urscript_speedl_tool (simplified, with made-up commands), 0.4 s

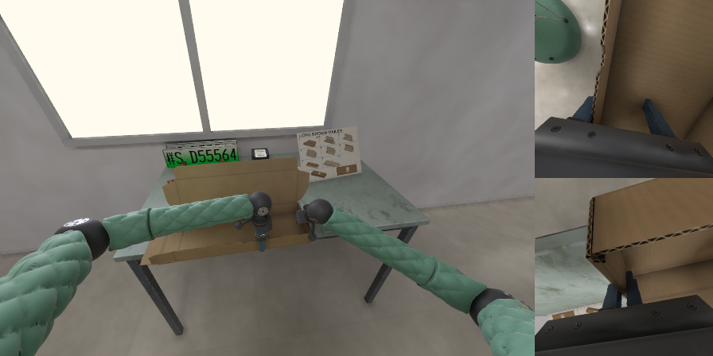R 160 634 628, -11 79 61, -99 -1 -17, 9. L -29 663 530, -1 100 3, -17 -3 98, 70. Base. Camera 1536, 0 55 83, 100 0 0

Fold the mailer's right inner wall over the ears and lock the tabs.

right: speedl(in_tool([0.012, 0.003, 0.013, -0.01, 0.00, 0.01]), a=5)
right: rq_move(246)
left: speedl(in_tool([0.000, -0.001, -0.001, 0.00, 0.00, 0.00]), a=5)
left: rq_move(96)
set_base([0.000, 0.000, 0.000])
